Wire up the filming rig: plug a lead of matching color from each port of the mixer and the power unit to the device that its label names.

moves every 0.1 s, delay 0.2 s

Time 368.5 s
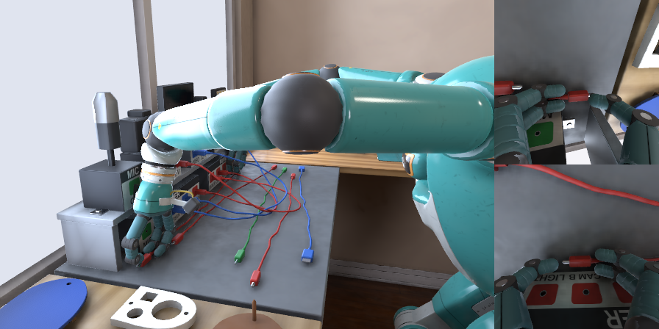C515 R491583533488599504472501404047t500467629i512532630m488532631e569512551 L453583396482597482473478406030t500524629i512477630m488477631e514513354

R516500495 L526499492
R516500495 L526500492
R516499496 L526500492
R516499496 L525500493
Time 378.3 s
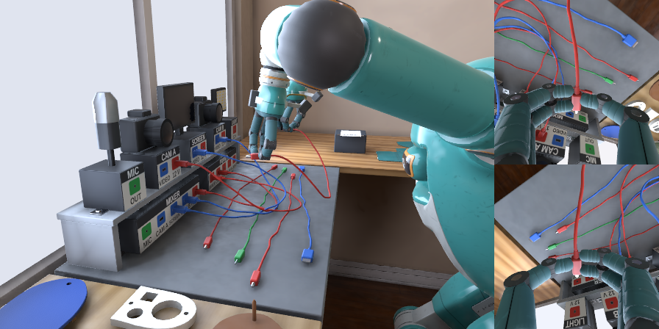C515 R529545509485598510439499421007t500487629i512512630m488512630e588490558 L506545427482598499512501401007t500513629i512488630m488489631e518494353

R470496504500483501500e489501494 L479496528501518500500e494500522
R467501505500484501500e487502493 L477497532500517501500
R467508506500485500500 L478499537500516501500
R472519506500489500500 L482503542501512500500
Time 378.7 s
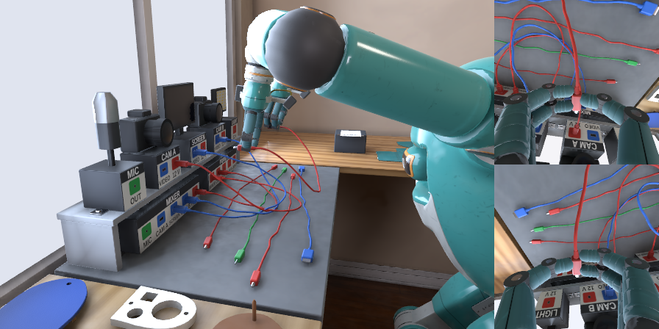C515 R517543510483598506460498408007t500487629i512512630m488512630e584491556 L498543439483599504485502401007t500513629i512488630m488489631e515495362

R478528505500494501500 L487507544501507500500t500480486i500519487
R483534504 L493508544
R485536504500499500500 L496509543500501501500
R486536504e489514496 L495510539
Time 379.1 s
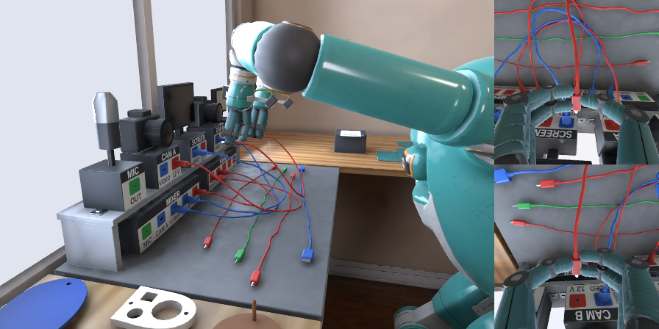C515 R506552513482598503473498404007t500487629i512512630m488512630e578495554 L491545458485599507470502405007t500513629i512488630m488489631e513497379

R486535504e491514497 L494511534
R486531504t500521484i500482489m500481489e490515496 L491510524
R485526504e490513495 L489509515
R487521504e492509495 L489509507
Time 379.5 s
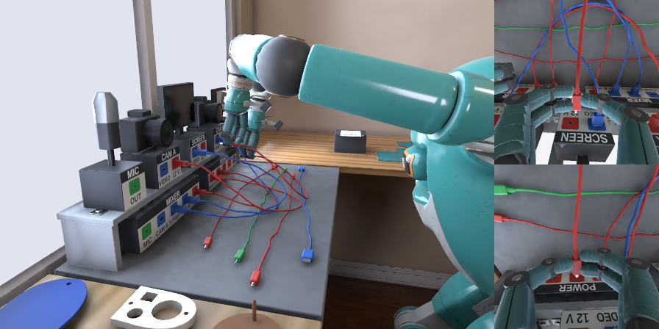C515 R500567515483598503474498404007t500487629i512512630m488512630e573502553 L489549474484598507469502405007t500513629i512488630m488489631e514500396

R490514503e493506496 L491506503
R495508501 L495504501
R499502500500500501500
R500499500
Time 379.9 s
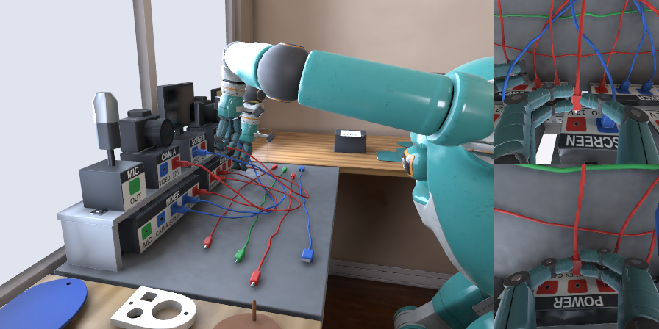C515 R495576516483598503474498404007t500487629i512512630m488511631e569507550 L485552477484598507469502405007t500513629i512488630m488489631e515503402

hold
hold
hold
R494501501 L493500501
R488501503501500501500 L487500503500499501500
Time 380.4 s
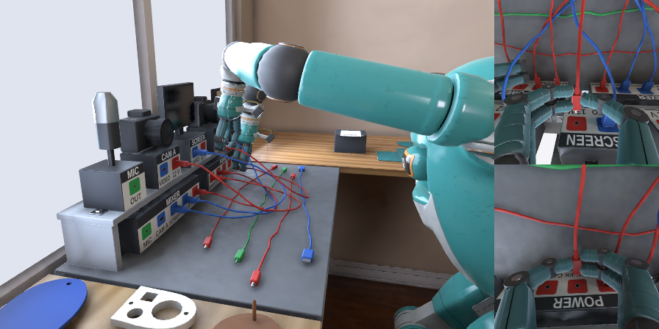C515 R495575516482598503474498404007t500487629i512512630m488511631e569507551 L485552477484598507469502405007t500513629i512488630m488489631e515503402

R486501504 L486501503
R487501504500501501500 L488501503
R490501503500500501500 L491500502
R492500502 L493500502
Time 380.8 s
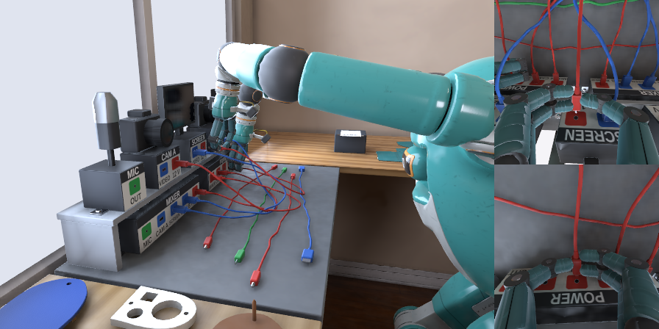C515 R491576517481598504474499404007t500487629i512512630m488511631e567508549 L480552478483598507470502405007t500513629i512488630m488489631e515503404

R493500502 L494500502
R493500502 L493501502
R491501502 L492501502
R490502503 L491502502
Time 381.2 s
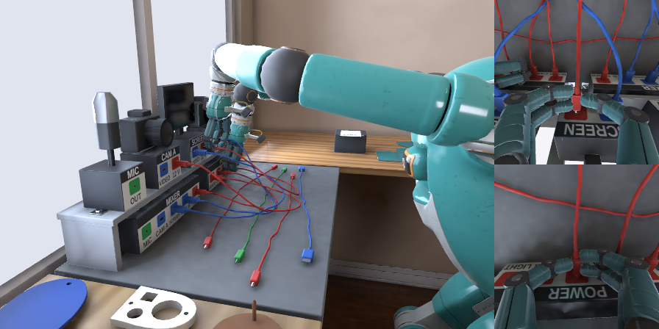C515 R487576518481598504474498404007t500487629i512512630m488511631e565509547 L477552479483598507470502405007t500513629i512488630m488489631e516504407

R490501503 L490502502
R489501503 L490503502
R491502502 L490503502t500480485i500519486m500517490
L494502501
